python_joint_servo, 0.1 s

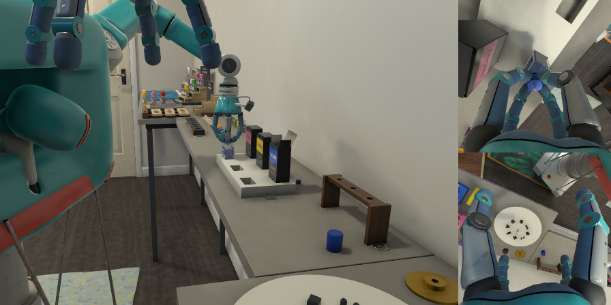R joints 104 56 -55 121 123 -102 5, 294 -140 324, 0 0 -100, 0 100 0, 126, tips 0 -73 123, 72 0 123, 0 72 123, -72 0 123. L joints 44 119 -75 103 -67 58 -94, 264 633 86, 0 -1 -100, 10 -99 1, 15, tips 0 14 123, 14 0 123, 0 -14 123, -15 0 123. Torso joints 468. Base. Camera 424 -423 321, -14 96 -25, 99 15 1
right.servo_j([1.818, 0.976, -0.964, 2.112, 2.153, -1.776, 0.081])
right.gripper.move(0.126)
right.move_thumb(0.000, -0.073, 0.123)
right.move_index(0.072, 0.000, 0.123)
right.move_middle(0.000, 0.072, 0.123)
right.move_ring(-0.072, 0.000, 0.123)
left.servo_j([0.763, 2.076, -1.317, 1.791, -1.163, 1.012, -1.637])
left.gripper.move(0.015)
left.move_thumb(0.000, 0.014, 0.123)
left.move_index(0.014, 0.000, 0.123)
left.move_middle(0.000, -0.014, 0.123)
left.move_ring(-0.015, 0.000, 0.123)
torso.move(0.468)
base.move(0.000, 0.000, 0.000)

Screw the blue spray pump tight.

right.servo_j([1.818, 0.976, -0.964, 2.113, 2.153, -1.776, 0.081])
left.servo_j([0.768, 2.076, -1.326, 1.791, -1.160, 1.004, -2.112])
left.gripper.move(0.001)
left.move_thumb(0.000, 0.000, 0.115)
left.move_index(0.000, 0.000, 0.116)
left.move_middle(0.000, 0.004, 0.113)
left.move_ring(0.001, 0.000, 0.114)
